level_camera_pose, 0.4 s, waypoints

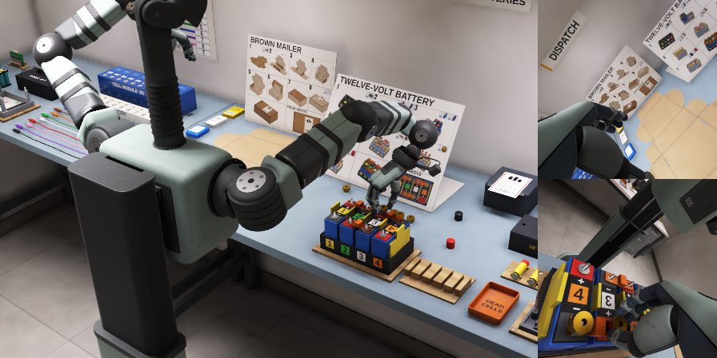R 230 961 1509, -1 100 0, -98 -1 -22, 14, tips 13 26 104, 20 52 105, 5 53 105, -8 36 47. L -279 687 1844, 0 100 0, -63 0 -78, 81, tips 13 10 103, 18 -89 104, 3 -89 105, -11 -90 102. Base. Camera 1087, -3 50 87, 100 6 0
R557740627499600500402499478014t500500500i500500500m500500500r500500500 L430672711500600500437500422081t500500500i500500500m500500500r500500500 B500500500

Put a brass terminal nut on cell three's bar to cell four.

R557740627499600500405499470016t500499500i500501499m500501500r500499501
